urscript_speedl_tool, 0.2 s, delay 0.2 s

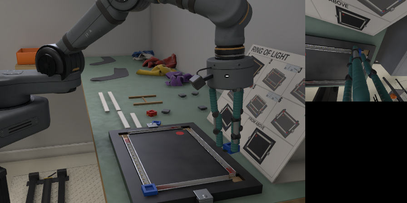R 184 301 644, 8 100 -3, 93 -9 -35, 33. Base. Camera 381, 0 30 95, 100 0 0

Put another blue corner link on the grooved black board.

speedl(in_tool([-0.057, 0.028, 0.068, -0.04, -0.02, 0.17]), a=5)
rq_move(208)
set_base([0.000, 0.000, 0.00])
